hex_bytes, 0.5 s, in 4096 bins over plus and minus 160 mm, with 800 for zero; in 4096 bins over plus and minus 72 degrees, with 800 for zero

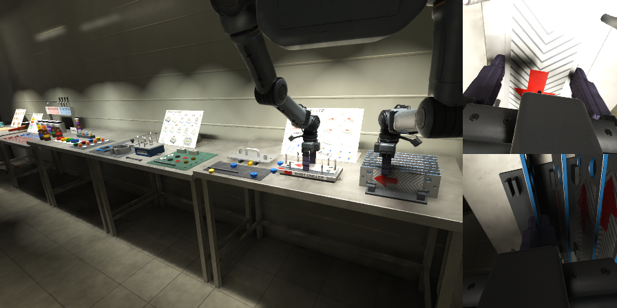R 577 417 945, 1 100 0, 56 0 83, 4. L 343 455 1170, -1 100 -1, -56 -1 -83, 89. Base. Camera 505, -2 30 95, 100 8 0

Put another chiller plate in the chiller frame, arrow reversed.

800800800800800800FF4801801816800800800000800800800
